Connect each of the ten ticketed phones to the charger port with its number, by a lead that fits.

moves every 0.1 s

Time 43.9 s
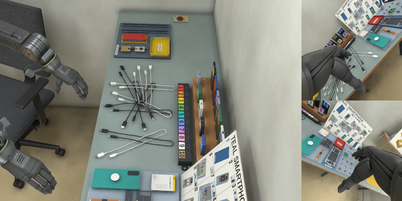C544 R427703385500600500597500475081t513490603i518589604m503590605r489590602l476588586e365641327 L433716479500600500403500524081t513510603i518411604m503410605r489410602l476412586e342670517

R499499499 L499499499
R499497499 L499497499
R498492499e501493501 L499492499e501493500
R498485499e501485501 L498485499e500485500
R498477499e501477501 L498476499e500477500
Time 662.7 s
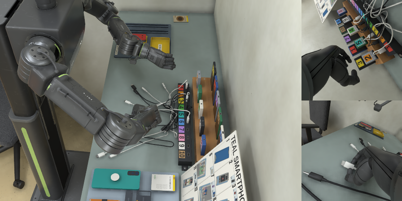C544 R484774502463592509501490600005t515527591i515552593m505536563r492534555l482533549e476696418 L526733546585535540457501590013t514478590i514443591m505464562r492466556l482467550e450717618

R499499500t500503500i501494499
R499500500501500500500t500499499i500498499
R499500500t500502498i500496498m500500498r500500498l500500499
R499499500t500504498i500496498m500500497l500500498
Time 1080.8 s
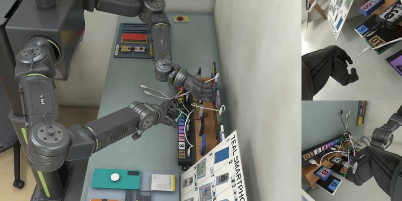C544 R525722454578562501490511599001t516529590i516547592m505538553r491536547l482535543e442667386 L560716483598514512487501599006t514474590i515447592m505463562r491466555l482468550e502687572

R542486500507507479500
R531490500506505485500 L499500501
R517494500503503491500
hold
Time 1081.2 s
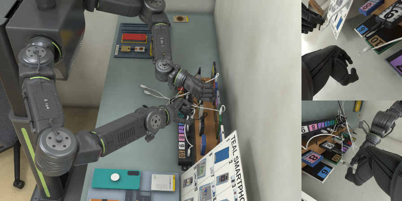C544 R538717454590544499499504600001t516529590i516547592m505538553r491536547l482535543e444675387 L561716483598514512487500599006t514474590i515447592m505463562r491466555l482468550e502687572

R500499501
hold
hold
hold
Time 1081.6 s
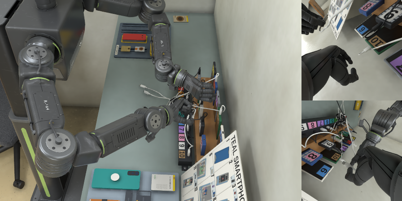C544 R539717454590543498500504600001t516529590i516547592m505538553r491536547l482535543e444676387 L560716483598514512487501599006t514474590i515447592m505463562r491466555l482468550e502687572

hold
hold
R499499503 L499499503
hold
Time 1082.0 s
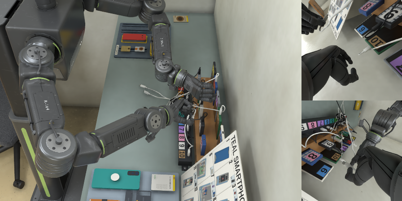C544 R539717454590543498500504600001t516529590i516547592m505538553r491536547l482535543e444676387 L560716483598514512487501599006t514474590i515447592m505463562r491466555l482468550e502687572

hold
hold
hold
hold
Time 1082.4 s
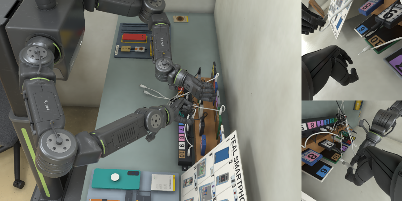C544 R539717454590543498500504600001t516529590i516547592m505538553r491536547l482535543e444676387 L560716484598514512487501599006t514474590i515447592m505463562r491466555l482468550e502687572

R520498501502502495500
R541497500504504491500
R558500499504504490500
R561506498
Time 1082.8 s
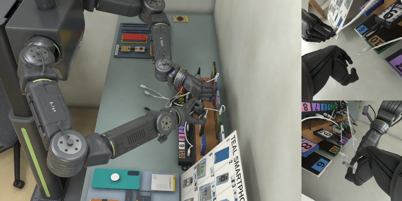C544 R552717454593536497503500600001t516529590i516547592m505538553r491536547l482535543e450681390 L560716484598514512487500599006t514474590i515447592m505463562r491466555l482468550e502687572

R553511498
R540516498
R525518499
R513518499
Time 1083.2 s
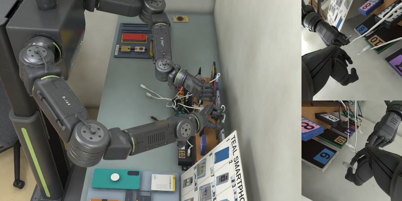C544 R565723453594534497504500600001t516529590i516547592m505538553r491536547l482535543e462679397 L560716484598514512487501599006t514474590i515447592m505463562r491466555l482468550e502687572

R505513500
Rt500509495i501491495 L499499501
Rt499506497i500494497
Rt500506497
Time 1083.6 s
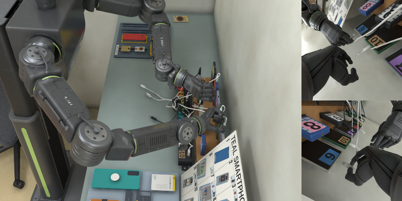C544 R566725453594534496504500600001t515529590i516547592m505538553r491536547l482535543e464681399 L560716484598514512487501599006t514474590i515447592m505463562r491466555l482468550e502687572

hold
hold
hold
hold
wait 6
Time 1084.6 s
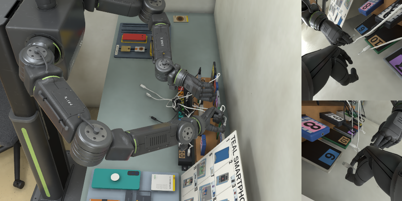C544 R566725453594534496504500600002t515529590i515547592m505538553r491536547l482535543e464681399 L560716484598514512487501599006t514474590i515447592m505463562r491466555l482468550e502687572

hold
hold
hold
hold
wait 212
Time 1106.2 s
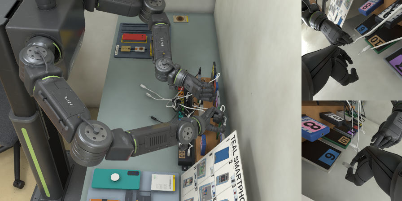C544 R566725453594534496504500600002t515529590i515547592m505538553r491536547l482535543e464681399 L560716484598514512487501599006t514474590i515447592m505463562r491466555l482468550e502687572

hold
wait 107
Re504495502
Re505491502
Re508485503
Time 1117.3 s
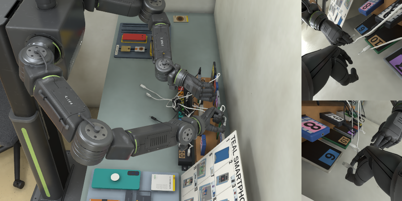C544 R566725453594534496504500600002t515529590i515547592m505538553r491536547l482535543e464680399 L560716484598514512487501599006t514474590i515447592m505463562r491466555l482468550e502687572

Re510481504
Re514475507
Re511477506
hold
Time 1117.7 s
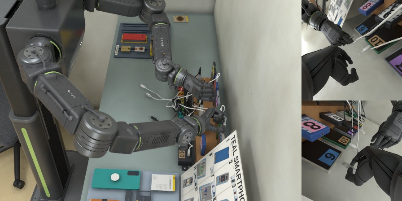C544 R566725453594534496504500600002t515529590i515547592m505538553r491536547l482535543e467673400 L560716484598514512487501599006t514474590i515447592m505463562r491466555l482468550e502687572

hold
hold
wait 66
R499500501500500498500
R499500501500499497500t500505498i501494497
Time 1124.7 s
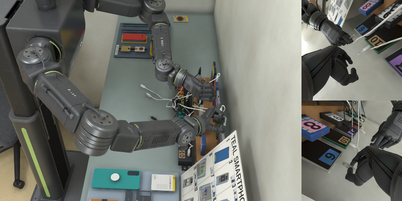C544 R566725453594534496504500600002t515529590i515547592m505538553r491536547l482535543e467672400 L560716484598514512487501599006t514474590i515447592m505463562r491466555l482468550e502687572

R499502501501499495500i501495497
R499502501501498495500m500500501r500500501
R499503501501498495500
R499503501501498495500t500504498l500499501
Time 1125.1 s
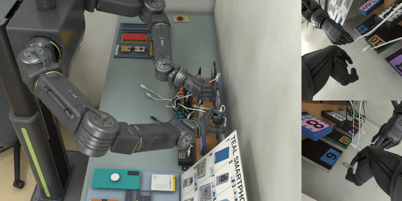C544 R566726453595530498503499600002t515529590i515548592m505538553r491536547l482535543e468673401 L560716484598514512487501599006t514474590i515447592m505463562r491466555l482468550e502687572

R499504501i501495498m500500501r500500501
R499505501
hold
Rm500500501r500499501l501500501
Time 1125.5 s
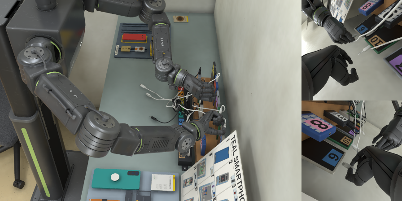C544 R566728453596526500501498600002t514528590i515547592m505538554r492536548l481534544e468674401 L560716484598514512487501599006t514474590i515447592m505463562r491466555l482468550e502687572

hold
hold
hold
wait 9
R498499501503500501500
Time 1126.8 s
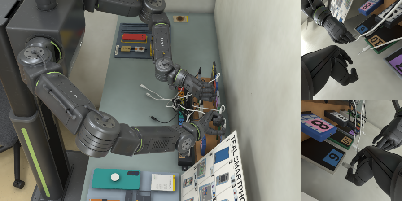C544 R566728453596526500501498600002t514528590i515547592m505538555r492535549l482534545e468674401 L560716484598514512487501599006t514474590i515447592m505463562r491466555l482468550e502687572

R498500501506499502500
R498501501506499502500
hold
R499502502
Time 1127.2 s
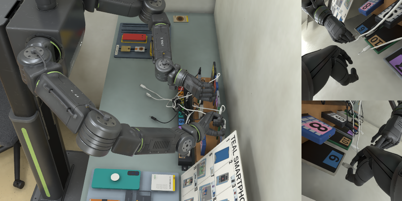C544 R566728453596528502500492600002t514528590i515547592m505538555r492535549l482534545e469674402 L560716484598514512487501599006t514474590i515447592m505463562r491466555l482468550e502687572

hold
R499502501
R499502501
hold
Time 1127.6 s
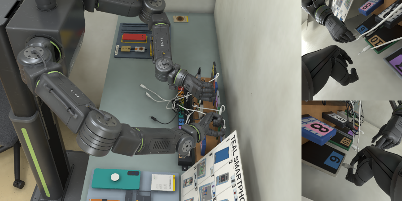C544 R566729453596528502500492600002t514528590i515548593m505538555r492535549l482534545e469674402 L560716484598514512487501599006t514474590i515447592m505463562r491466555l482468550e502687572

hold
R499500501t501505498
Rt501506498i501494497r500501499l500500499
Rt501507497i501493496m500500499
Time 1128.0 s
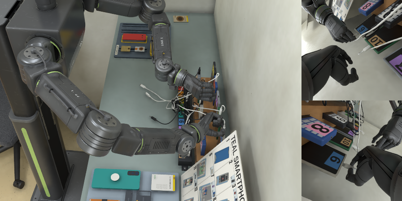C544 R566729453596528502500492600002t513529590i515548593m505538555r492536549l482534544e469675402 L560716484598514512487501599006t514474590i515447592m505463562r491466555l482468550e502687572

Rt502508497i502492496r500501498l500501499
Rt503515492i503486490r500500499
R499499500t504523484i505478482r500499500
R499500499500499500500t506528478i506474475
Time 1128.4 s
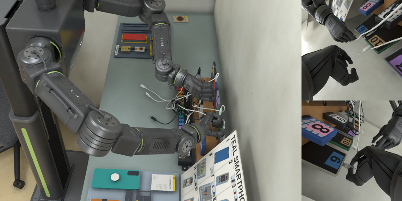C544 R566729453596528502500492600001t514529590i516548593m505538554r492535548l482535543e469675402 L560716484598514512487501599006t514474590i515447592m505463562r491466555l482468550e502687572

R499501499501497500500r500500499
R499502500502498500500t505526481i506475478m500500499
R499504501502503500500t505528478i507473475l500500499
R499505501502505500500
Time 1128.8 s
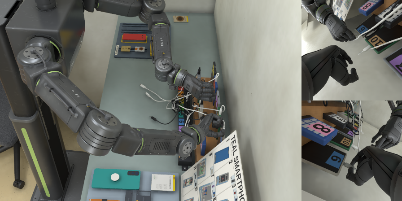C544 R566730452596528503500491600000t513531591i515548593m505538553r492536547l482535543e469674402 L560716484598514512487501599006t514474590i515447592m505463562r491466555l482468550e502687572

R499506500502502500500t506528477i508472474r500501500
R499505499502499500500
R499506499502498500500
R499507499502499500500
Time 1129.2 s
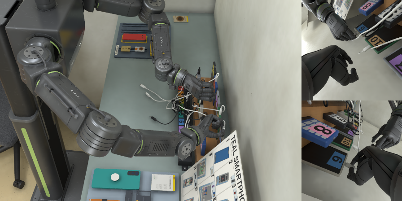C544 R566730452596528503500488599000t512532591i515549593m505538553r492536547l482535543e469676402 L560716484598514512487501599006t514474590i515447592m505463562r491466555l482468550e502687572

R499508498
R499507498502500501500
R499507498501500501500
hold
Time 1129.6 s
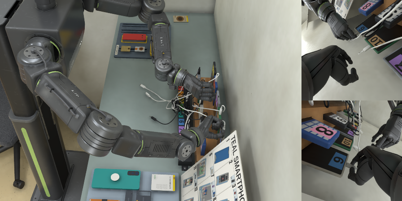C544 R566731452596528504500486599000t511533590i515549593m505538553r492536547l482535543e470676403 L560716484598514512487501599006t514474590i515447592m505463562r491466555l482468550e502687572

hold
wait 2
R499505499
R499506499
hold
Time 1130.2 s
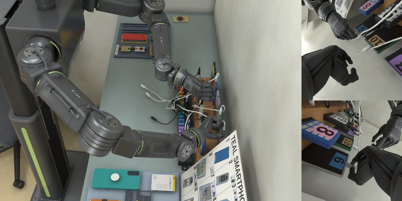C544 R566732452596528504500486599000t510533590i515549593m505538553r492536547l482535543e470677403 L560716484598514512487501599006t514474590i515447592m505463562r491466555l482468550e502687572

hold
hold
R499503499
R499500500
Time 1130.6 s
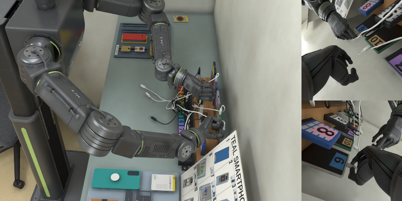C544 R566732452596528504500486599000t510533590i515550593m505538553r492536547l482535543e470677403 L560716484598514512487501599006t514474590i515447592m505463562r491466555l482468550e502687572

R499498500
R499496501
R498495501
R498496501
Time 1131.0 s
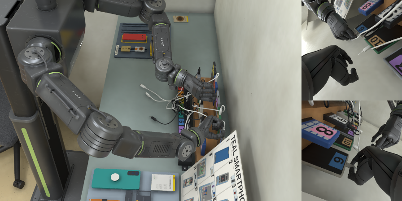C544 R566731452596529504500486599000t511533591i515549593m505538553r492536547l482535543e469676402 L561716484598514512487501599006t514474590i515447592m505463562r491466555l482468550e502687572

R498498501t508524479i507472476
Rt508525479i508472475
Rt506519485i505478483m500500502r500499501l500500501
Rt504504496i502493494m500499506r500499503l501498504
Rt503492499i500505498m500500507r500497506l501497505
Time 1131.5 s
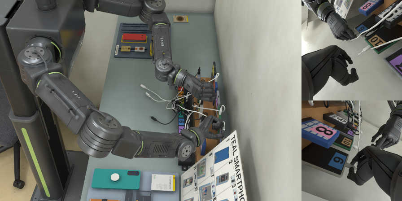C544 R566731452596528504500486599000t512532591i515549593m505537554r492536548l481535543e469676402 L560716484598514512487501599006t514474590i515447592m505463562r491466555l482468550e502687572

R499500501t503491500i499508499m500500505r500498507l501498506
Rt502490501i498508500m500500505
Rt500495501i498506500
Rt500499500i500501500
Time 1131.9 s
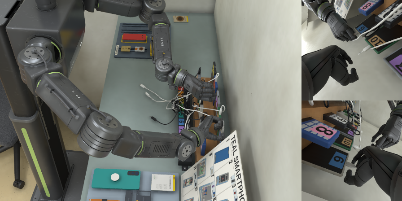C544 R566731452596528504500486599012t515522591i514557592m505537562r492534555l482533550e469676402 L560716484598514512487501599006t514474590i515447592m505463562r491466555l482468550e502687572

R497499501i500499500
R492496501
R486493501
R479489501
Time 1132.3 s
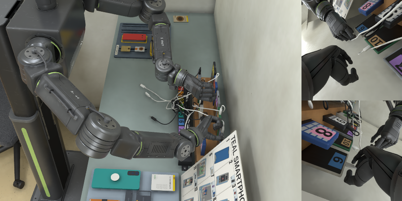C544 R565731452596528504500486599011t515523590i514556592m505537563r492534555l482533550e468676401 L560716484598514512487501599006t514474590i515447592m505463562r491466555l482468550e502687572

R474487500
R478489500
hold
hold
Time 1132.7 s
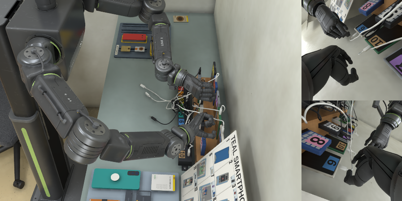C544 R558727451596528504500486599011t515523590i514556592m505537563r492534555l482533550e462675396 L560716484598514512487501599006t514474590i515447592m505463562r491466555l482468550e502687572

R499499502
hold
hold
R495498505501501504500 L489496507
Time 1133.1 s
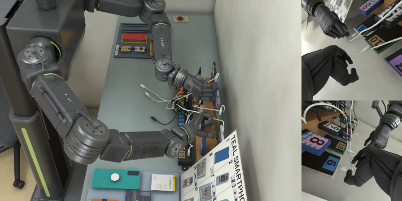C544 R558727452596528504500486599011t515523590i514556592m505537563r492534555l482533550e462674396 L561716484598514512487501599006t514474590i515447592m505463562r491466555l482468550e502687572

R490496510503503509500 L480494513e499495513
R486495515505505514500 L468493522
R482496519507506518500 L461495528
R480497521508506520500 L458501534
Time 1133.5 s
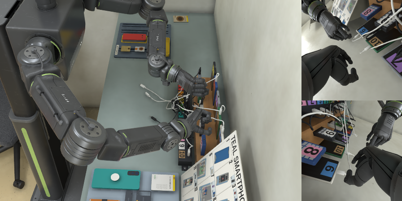C544 R554727455592540501507482598011t515523590i514556592m505537563r492534555l482533550e460674395 L552714489598514512488501599006t514474590i515447592m505463562r491466555l482468550e502686579

R479498524509506521500 L458508537e489507535
R479499524509506521500 L464518539e487510533
R479501523508506522500 L472525538
R479504521508507522500 L482530534501499500500
